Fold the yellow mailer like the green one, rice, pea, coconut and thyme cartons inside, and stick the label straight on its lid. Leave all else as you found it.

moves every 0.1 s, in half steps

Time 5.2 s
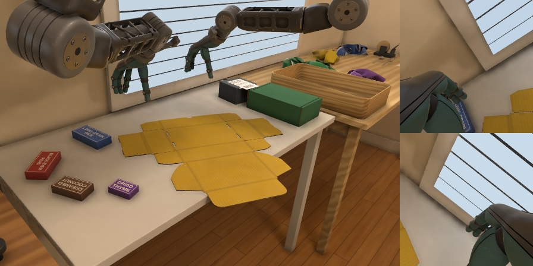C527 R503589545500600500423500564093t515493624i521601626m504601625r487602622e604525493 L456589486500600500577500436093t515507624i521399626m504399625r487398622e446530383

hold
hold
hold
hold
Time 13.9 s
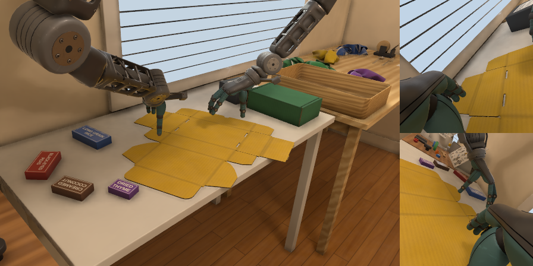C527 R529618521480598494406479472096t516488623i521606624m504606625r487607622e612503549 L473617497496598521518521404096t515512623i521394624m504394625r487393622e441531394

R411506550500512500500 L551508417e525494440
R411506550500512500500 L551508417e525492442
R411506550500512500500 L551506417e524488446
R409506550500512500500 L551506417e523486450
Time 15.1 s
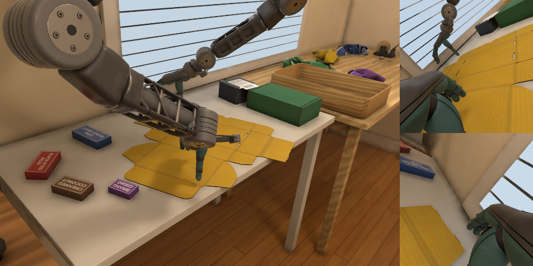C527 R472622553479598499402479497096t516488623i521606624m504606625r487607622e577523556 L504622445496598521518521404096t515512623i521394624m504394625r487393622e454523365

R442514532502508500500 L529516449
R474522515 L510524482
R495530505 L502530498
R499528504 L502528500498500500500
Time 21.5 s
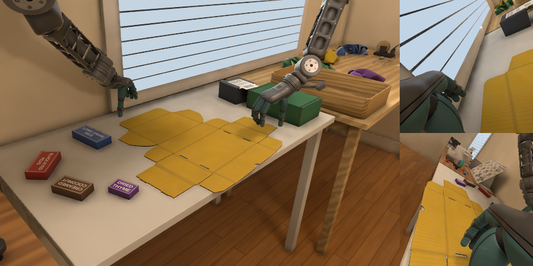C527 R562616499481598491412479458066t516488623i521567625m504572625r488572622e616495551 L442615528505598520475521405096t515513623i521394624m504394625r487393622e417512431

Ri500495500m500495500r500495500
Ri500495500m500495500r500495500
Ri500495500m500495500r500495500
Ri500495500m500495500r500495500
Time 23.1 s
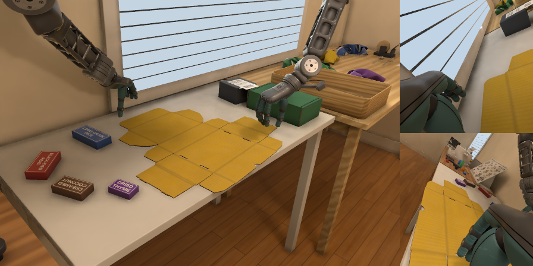C527 R562616499481598491412479458037t515498625i521550625m504551626r488551622e616495551 L442615528505598520476521405096t515513623i521394624m504394625r487393622e417512431

Rt500502500
Rt500503500
Rt500503500 Li499500500m500505500r500501500
Rt500503500 Li497500500m500529496r500518501
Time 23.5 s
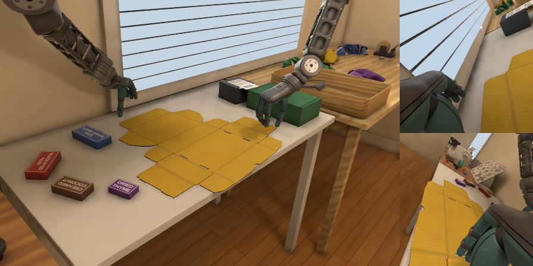C527 R562616499481598491412479458033t515502625i521550626m504550626r488551622e616495551 L442615528505598520476521405096t515512623i521394624m504398625r487394622e417512431

Rt500504500 Li496500500m501553476r501548490
Rt500505500 Li495500500m502552460r502562461
Rt500508500 Lm502530456r502543450
Rt500514500 Lr502516458
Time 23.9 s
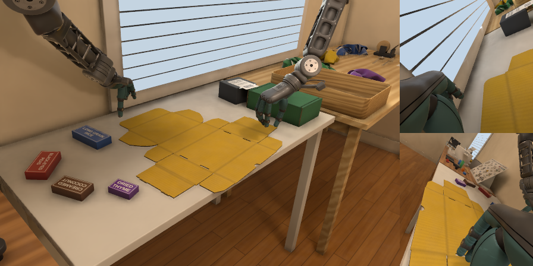C527 R562616499481598491412479458026t515509625i521550626m504550626r488551622e616495551 L442615528505598520476521405072t515513623i515395624m506456581r489460578e417512431

Rt500516500 Lm500501489r501500484
Rt500515500 Lm500500497r500501494
Rt500512500 Lr500500497
Rt500510500
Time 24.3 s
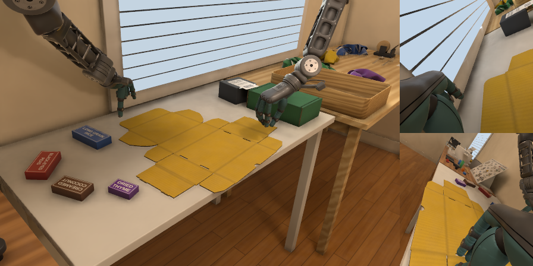C527 R562616499481598491412479458008t516527625i521550626m504550626r488551622e616495551 L442615528505598520476521405072t515513623i515395624m506456575r490460567e417512431

Rt499509500
Rt499509500
Rt500508500
Rt500508500 Lt500497501i500501501
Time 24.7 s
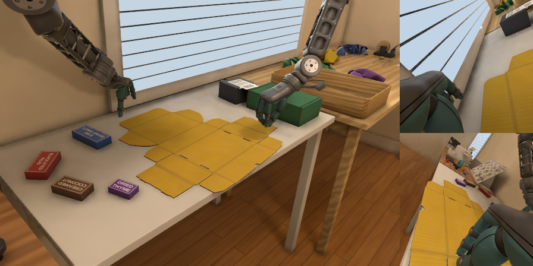C527 R562616499481598491412479458000t515537625i521550626m504550626r488551622e616495551 L442615528505598520476521405072t515513623i515395624m506456575r490459566e417512431

R495502495500502502500t500507499i500499499 L503502495505492497500t500484501i500512501
R486506487498506508500t501516494i499492497m500496498 L507506487512480492500t500484500i500511501
R480510477496510511500t503523490i498487494m500494496 L509512475514470491500t500487497i500514495
R477510475495510513500t502516493i499490496m500496497 L507512475516468493500t500491492i500513487
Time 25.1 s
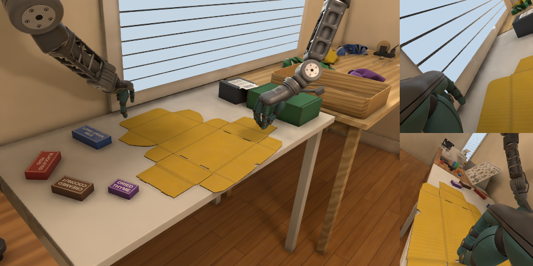C527 R559617495475596490411473463000t514543624i520551626m504549625r488551622e616498548 L443617525507596528492529405045t516495622i515412622m506456574r490459566e422519421

R476510478497510514500t502508497i500493497m500498499 L507510479513466495500t500489484i501513483e560554431
R478510479497512514500t501500499i501498499m500501500 L507514477509466496500t500491486i500506490e555540446
R478510477497512514500 L506510481507466495500t500496492i501503495e545530463
R476510478497510514500 L509510479503466497500t499499500i500501500
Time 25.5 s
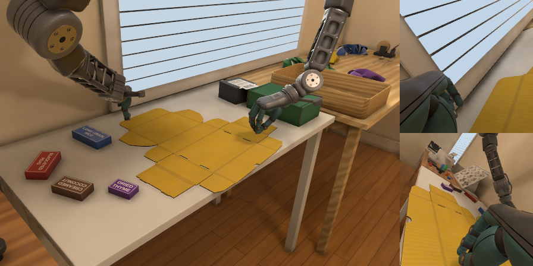C527 R553619491464593490412463470000t514541623i522551625m504550625r488551622e616504542 L444619520502593536517535408030t516485608i516422608m506456574r490459566e433528409

R476510478497510512500m500499500 L508510481500466498500t500493500i501508497m500500497r500500498
R476510478497510512500e489530475 L508510481497466497500t500497499i500502499m500500499r500500499
R480510477497510514500 L508510481493466496500t501491496i501507497m500500498r500500498
R478510479497512514500 L506510483491468496500t500502498i499496500m500500502r500500501
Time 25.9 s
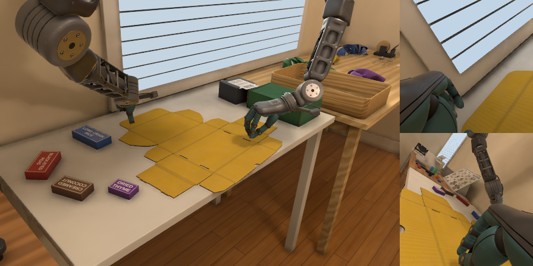C527 R548621486455589491414454478000t514541623i522551625m504549625r488551622e614511536 L445621516496595532540531414021t516478606i517429606m506456573r490459564e437531406

R476510478497512514500 L506510483487468495500
R478510477497510512500 L506510483483468492500i499495501
R478510479497510512500 L505510485481470492500
R478510479496510511500 L505510485480470489500t500501500
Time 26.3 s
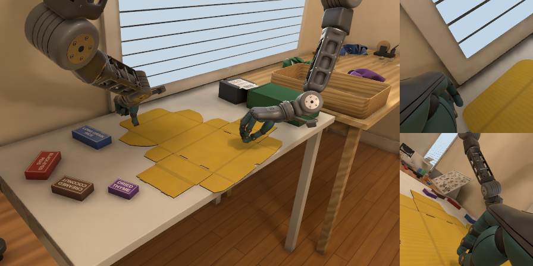C527 R543623481446584493417446486000t514541623i522551625m504549625r488551622e611517529 L446624512496598519560518422028t516482606i516423607m506456575r490459566e441533407

R478510477495510513500 L505510485478472487500
R476510476497510514500 L501508486478472487500
R476510476497510514500 L501508488479474485500e504502521
R480512479497510512500 L503508486477474483500e501502523
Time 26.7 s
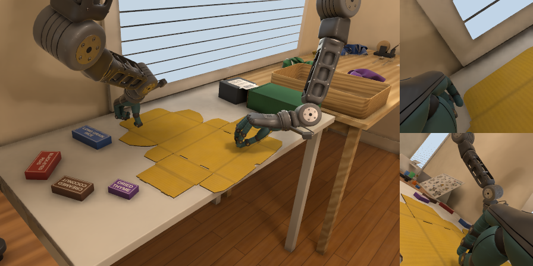C527 R538624477438578495422438493000t514541623i522551625m504549625r488551622e607523521 L447626508505600504575499434028t516483606i516423607m506456575r490459566e443534410

R486512487498508508500 L499508487478476481500
R493512494 L501508488478476479500
R498512500t501503500i499497499 L498510489478476479500
R498514500 L499508494480478479500
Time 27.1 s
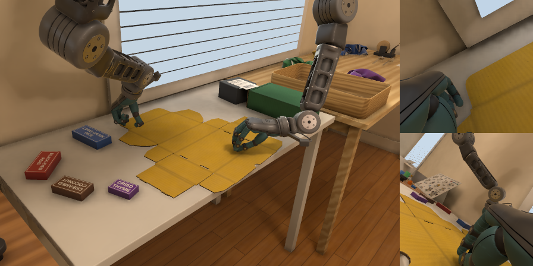C527 R536627475436577496424436496000t514541624i521551625m504549625r488551622e603526516 L448628505521597490584477451028t516483606i516423607m506456575r490459566e443535415

R500514500 L497512493485484484500
R500514500 L499518494492492490500
R500516500t502508497i500493498m501497499 L499522496
R498518500t503519491i499485494m501493497 L498524498
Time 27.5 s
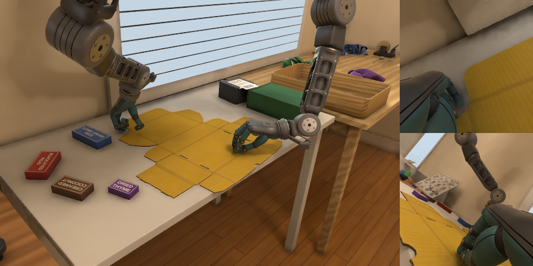C527 R537629475436576496424436496000t514547622i522553626m504551626r488551622e601528515 L448631504528595486585469457028t516483606i516424607m506456575r490459566e445535418

R496516499t505528483i498477489m501489494 L498518500
R494512501t505524485m501487494r500496500
Rt504519490i496482492m501489496 L505510497498500500500i499496503
Rt505514494i499485494m502491497 Li499495503
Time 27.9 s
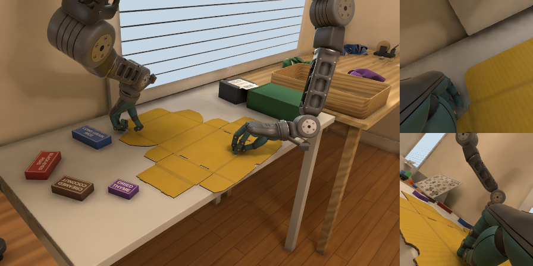C527 R537629475435576497424435495000t512549621i521549625m502550625r488548622e600528514 L448632504526596487585471457026t516483606i517427605m506456575r490459566e445535418

Rt504509496i499488495m503493497 Li499495504
Rt505505499i501492497m503494499 L505510495i499494504
Rt505499501i502495498m502495498 L506508493i498493504
Rm500495498 L508508490
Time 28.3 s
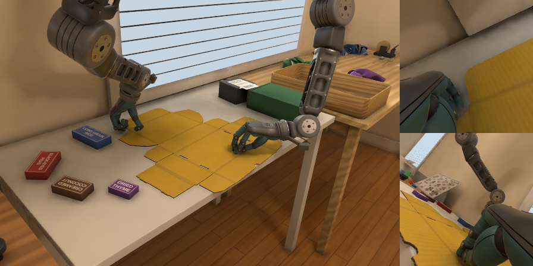C527 R537629475435576497424435496000t512548621i521549625m504551626r488547622e601528514 L448632504526596487585471457027t516483606i516426607m506456575r490459566e446535418

L509508488i498492504
L509508486i499493504
L508508483
L508508483
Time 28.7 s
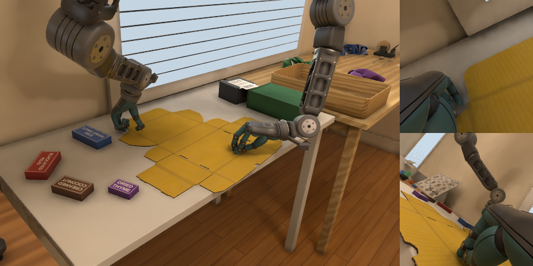C527 R537629475435576496424435496000t512548621i521548625m503552626r488547622e601528514 L449631503526596487585471456029t516483606i516421608m506456575r490459566e445535417

L508508481i499496502
Lt501495500i500504500
L503510484i500506499
hold
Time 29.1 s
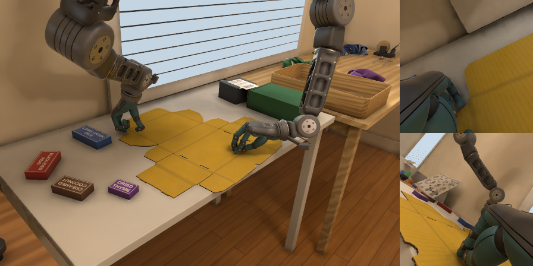C527 R537629475435576496424435496000t512548621i521548625m503552626r488547622e601528514 L450631502527595487585470457023t516479606i516424607m506456575r490459566e445535416

Li500505500
Lt500499500i500505500
Lt500502500i500502500
Lm500500499
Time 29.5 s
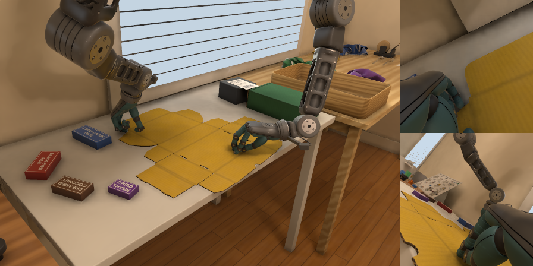C527 R537629475435576496424435496000t512548621i521548625m503552626r488547622e601528514 L450631502527595486585470457022t517478606i517427607m506456575r490459566e445535416

Lt500500499i501503499m500500497r500500497
hold
Lt500497499i500505499m500500497r500500497
Lm500500497r500500497
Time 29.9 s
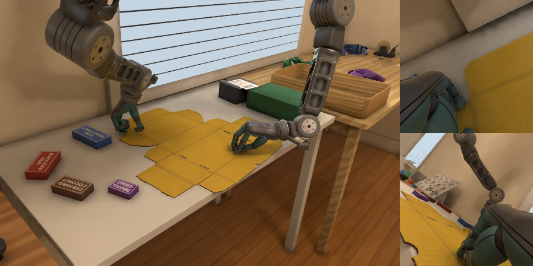C527 R537629475435576496424435496000t512548621i521548625m503552626r488547622e601528514 L449631502527595486585470457020t517477605i517428607m506456571r490459562e445535416

Lt500498500m500500497
Lm500500497r500500497
Lm500500497r500499497
Lm500500497
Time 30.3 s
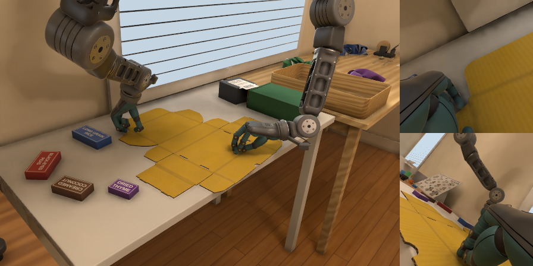C527 R537629475435576496424435496000t512548621i521548625m503552626r488547622e601528514 L449631502527595486585470457019t517476606i517428607m506456567r490459559e445535416

Lm500500497
Lm500499498r500499499
hold
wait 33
L508500493
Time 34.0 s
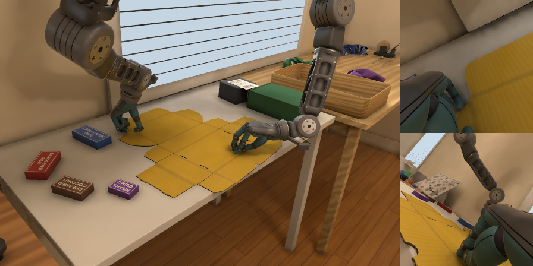C527 R537629475435576496424435496000t512548621i521548625m503552626r488547622e601528514 L449631502527595486585470457019t517476606i517428607m506455564r490457557e445535416

L514480491
L521460488498500498500e486494479
L525446489499500496500t500502500i501504499m500501502r500501502
L523444489497502493500t500504501i501503500m500501506r500501505
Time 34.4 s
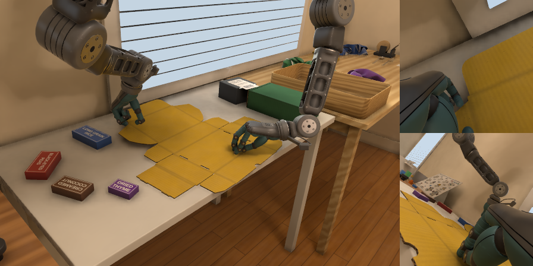C527 R537629475435576496424435496000t512548621i521548625m503551626r488547622e601528514 L451622500528595486585469458022t517476606i516423608m506456566r490458558e443534412

L525444487495502493500t499505501i500502500m500502508r500501505
L526446485496502491500t500504501m500500507r500501506
L528446484496502491500i501505498
L531448480496502491500i501508498r500501503
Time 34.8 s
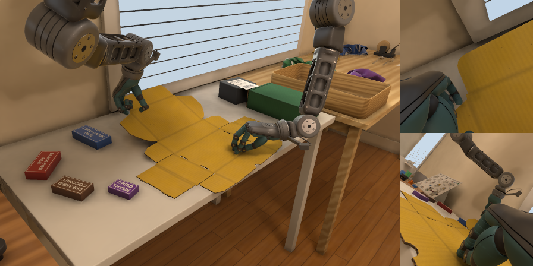C527 R537629475435576496424435496000t512548621i521548625m503551626r488547622e601528514 L454610498532593484583464458029t517481607i515418608m506456574r490459565e440533408

L534452477494500490500i502510498m500500501e490494481
L536458475494500489500i502511498e489494483
L529474482496502491500i502512498
L516498491t499501500i501509499
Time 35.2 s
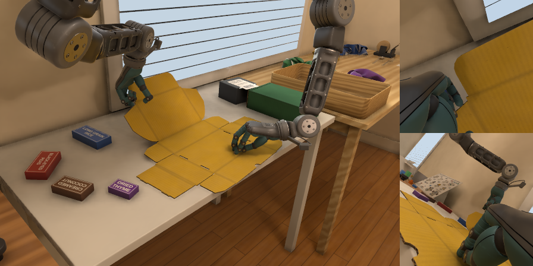C527 R537629475435576496424435496000t512548621i521548625m503551626r488547622e601528514 L459603494537591481581458459025t517481607i517426606m506456574r490460566e438532405

L496532509502502502500
L468560524504500509500i500497501
L459572528506500511500t500501500i499495501
L462574523506500511500i499495501
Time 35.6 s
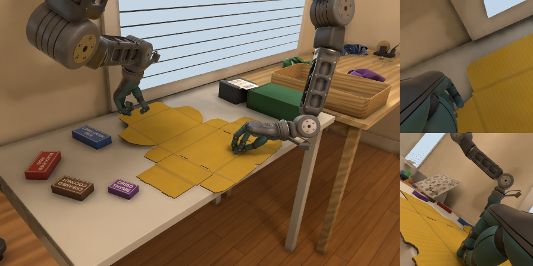C527 R537629475435576496424435496000t512548621i521548625m503552626r488547622e601528514 L454615499532593483583464458027t516483607i516425607m506456574r490460566e440533409

L468576518506500510500
L470574514505500507500e514506532
L482560508503500505500e510504529
L493544505
